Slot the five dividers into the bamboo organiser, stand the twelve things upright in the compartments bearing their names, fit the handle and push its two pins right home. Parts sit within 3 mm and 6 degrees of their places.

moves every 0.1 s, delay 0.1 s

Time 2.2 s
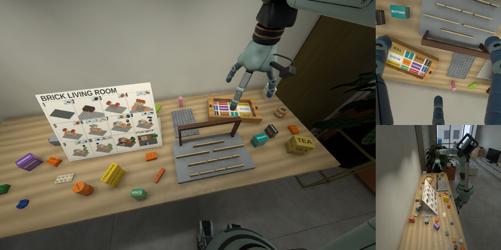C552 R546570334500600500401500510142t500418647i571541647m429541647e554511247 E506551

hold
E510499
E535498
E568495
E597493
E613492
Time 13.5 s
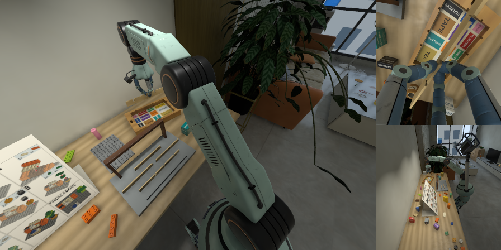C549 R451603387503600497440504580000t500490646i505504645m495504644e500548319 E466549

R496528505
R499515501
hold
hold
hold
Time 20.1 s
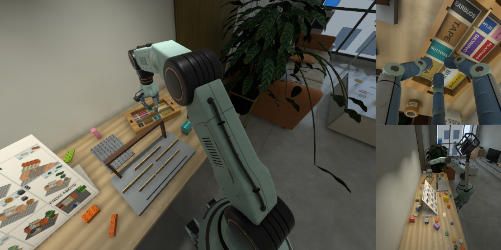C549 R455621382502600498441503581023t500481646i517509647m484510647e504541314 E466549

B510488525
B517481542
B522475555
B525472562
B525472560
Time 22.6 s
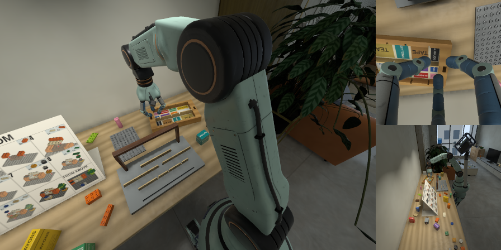C549 R461609360502600501400502504028t500478646i519511647m481511647e514523296 E466549

R508489471499467500500
R508490471500467500500
R507492470500467500500
R508494470499468500500
R508496470499468500500
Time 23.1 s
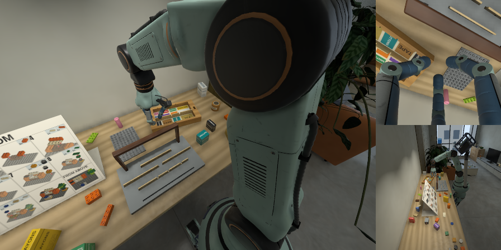C549 R466604343501600502416502445028t500478646i519511647m481511647e522516283 E466549

R508497470499468500500
R508498470499468500500
R508500470499468500500
R508502469499467500500
R508503469499467499500
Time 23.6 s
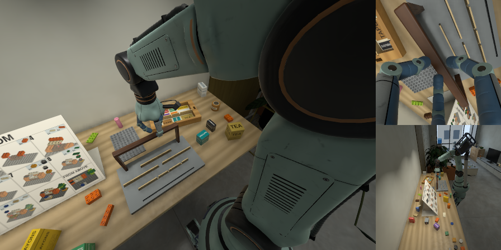C549 R470603326499600502464501407028t500478646i519511647m481511647e531511272 E466549

R508504470499468500500
R508506470499468500500
R509508471499468500500
R508511471499468500500
R506514475499469500500
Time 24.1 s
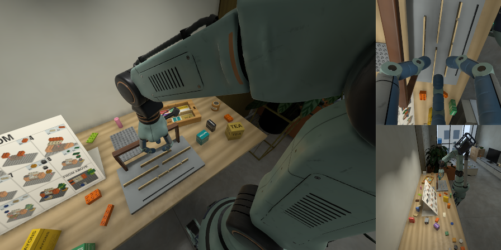C549 R475606310499600501526501403028t500478646i519511647m481511647e541510265 E466549

R505519479500472500500
R505532483500483500500
R504540488
R502536494
R500526498
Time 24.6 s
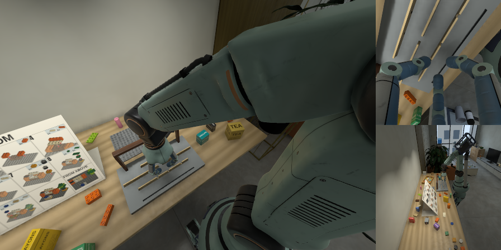C549 R477622300499600500556501417028t500478646i519511647m481511647e541510265 E466549

R500513500500500500500
hold
R500500500
hold
R500502500
R500509500
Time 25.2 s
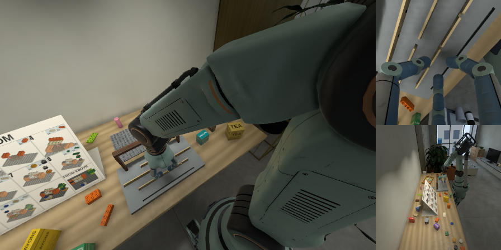C549 R477627300500600500556500417028t500478646i519511647m481511647e537510267 E466549

R501518500
R501521500
R500520500
R500517500
R500514500
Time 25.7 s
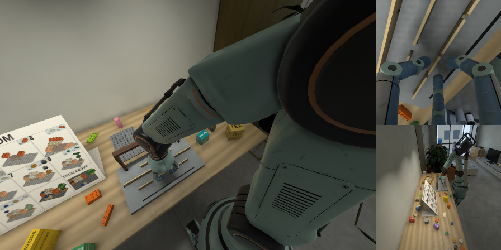C549 R478636300500600500556500417028t500478646i519511647m481511647e531511271 E466549

R500508500
hold
R501500500
Rt500505500i495497500m504498500
hold
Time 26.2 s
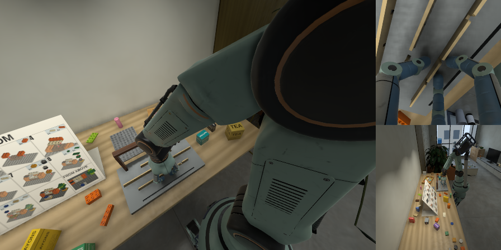C549 R478640300500600500556500417028t500478646i519511647m481511647e529512272 E466549

Rt500505500i495497500m504498500
Rt500505500i495497500m505497500
Rt500505500i495497500
Rt500505500i495497500m505497500
Rt500505500i495497500m505497500
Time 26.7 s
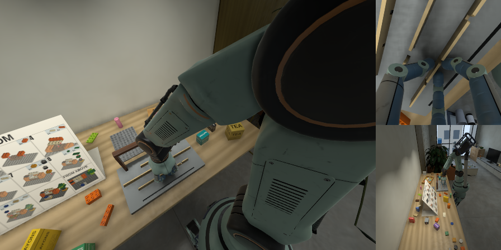C549 R478640300499600500556500417013t500486646i512507647m487508647e529512272 E466549

Rt500505500i495497499m505497500
Rt500499500i499499499m505497500
Rm506496499
Rt500507497i493495496m506495496
Rt500517492i482489489m516490488
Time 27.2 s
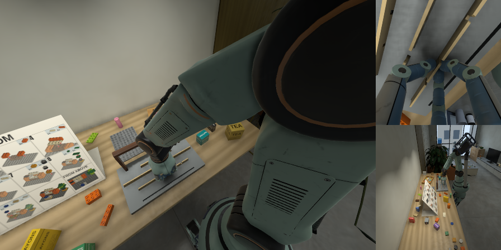C549 R478640300499600500556500417005t500487647i508505647m493505648e529512272 E466549

Rt500524486i473484479m524485478
Rt500524485i473483477m526484476
Rt500524485m526484477
Ri474484478
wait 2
R500495500
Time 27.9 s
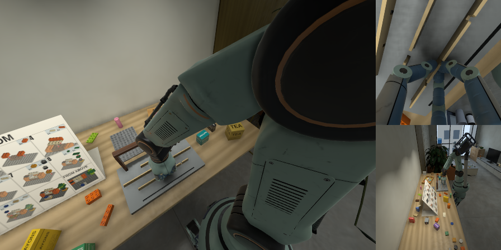C549 R478640300499600500556501417000t500490646i505504646m495504646e529512272 E466549

R500490500
R500486500
R500482500
R500472500
R500462502
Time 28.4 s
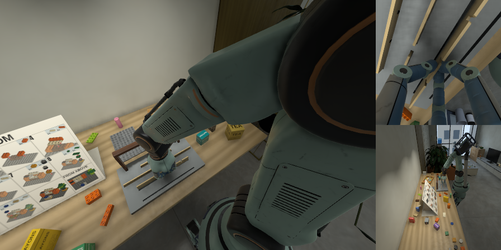C549 R478634300499600500556501417000t500490646i505504646m495504646e533511270 E466549

R500455506
R500452511
R499451519
R499457525500502499500
R499469525500514499500
